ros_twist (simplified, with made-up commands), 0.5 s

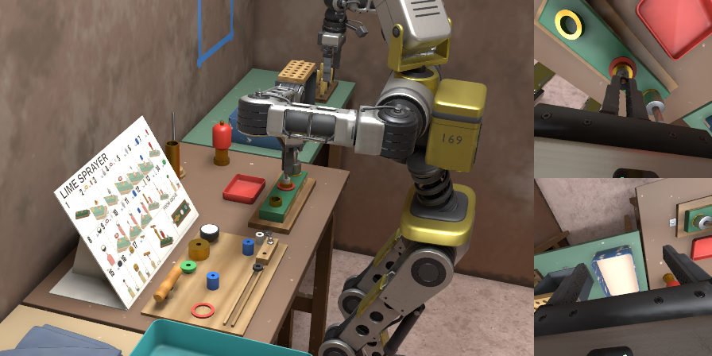R 312 -346 280, 0 0 -100, 0 100 0, 110. L 349 -34 107, 0 0 -100, 53 -85 0, 11. Base. Camera -106 1689 1021, 25 -85 -47, -95 -30 4

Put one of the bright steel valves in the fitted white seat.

right_twist: {linear: {x: 0.000, y: 0.000, z: 0.000}, angular: {x: 0.00, y: 0.00, z: 0.00}}
right_gripper: {position: 0.110}
left_twist: {linear: {x: 0.000, y: -0.001, z: -0.027}, angular: {x: 0.00, y: 0.00, z: 0.00}}
left_gripper: {position: 0.007}
cmd_vel: {linear: {x: 0.000, y: 0.000}, angular: {z: 0.000}}
